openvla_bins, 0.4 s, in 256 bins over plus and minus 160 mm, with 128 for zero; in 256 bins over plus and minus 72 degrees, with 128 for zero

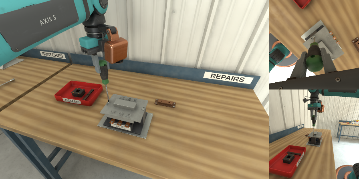R -123 -84 542, 2 81 59, 69 -44 57, 31. Base. Camera 515, -2 -81 -59

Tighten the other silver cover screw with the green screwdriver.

129 128 128 128 156 147 0 128 128 128
